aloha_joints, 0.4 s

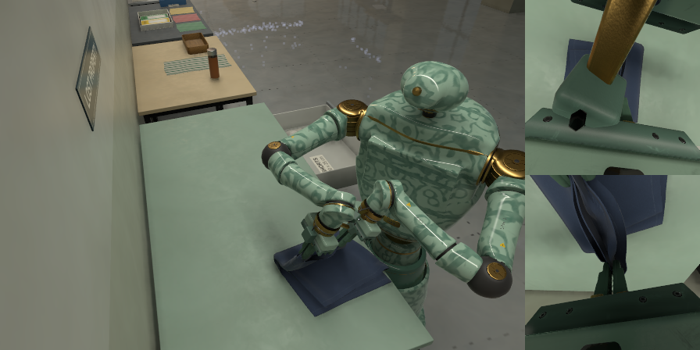R joints 92 21 -85 100 122 -140 -24, 506 -114 973, 22 -31 -92, 46 87 -18, 5. L joints 80 15 -80 124 84 -105 110, 398 -60 971, 36 -38 -85, -47 -86 18, 7. Torso joints 300. Base. Camera 1058 247 1791, -57 -53 -63, -66 75 -3
[1.397, 0.268, -1.391, 2.160, 1.469, -1.835, 1.915, 0.07, 1.609, 0.366, -1.476, 1.749, 2.122, -2.448, -0.422, 0.04, 0.300, 0.000, 0.000, 0.000]

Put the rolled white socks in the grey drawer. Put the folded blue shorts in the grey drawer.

[1.300, 0.347, -1.360, 2.177, 1.386, -1.770, 1.831, 0.04, 1.570, 0.288, -1.489, 1.652, 2.080, -2.453, -0.457, 0.02, 0.300, 0.000, 0.000, 0.000]
